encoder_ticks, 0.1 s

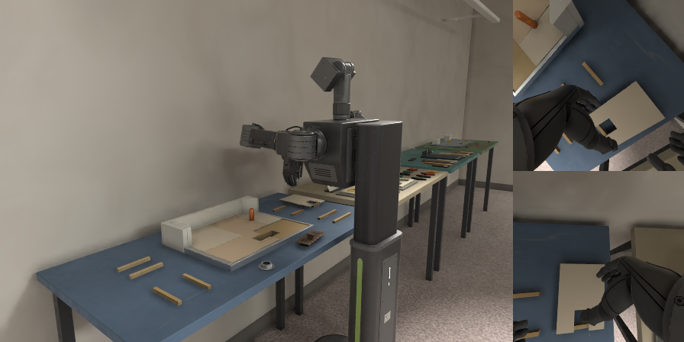R joints 106 54 -121 85 -72 70 -117, 515 -294 127, -48 46 -74, 62 -41 -66, 62, tips 13 2 105, 17 77 105, 3 77 105, -10 77 102, -24 79 90. L joints 93 -5 -101 79 -83 66 -1, 453 -197 132, 6 -76 -64, 10 -64 77, 62, tips 13 -2 105, 17 -76 105, 3 -77 105, -11 -77 102, -23 -78 91. Torso joints 764. Base. Camera -727 1200 527, 71 -68 -19, -70 -72 -2
3250,2664,668,3019,1225,2846,713,62,13,2,105,17,77,105,3,77,105,-10,77,102,-24,79,90,3102,1995,896,2951,1103,2801,2039,62,13,-2,105,17,-76,105,3,-77,105,-11,-77,102,-23,-78,91,764,0,0,2048

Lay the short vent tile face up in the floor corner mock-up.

3265,2724,646,3047,1247,2843,901,62,13,2,104,17,76,106,3,76,105,-10,77,102,-24,80,90,3080,1973,911,2899,1094,2841,1990,62,13,-2,105,17,-76,106,3,-76,105,-11,-76,102,-24,-78,90,764,0,0,2048
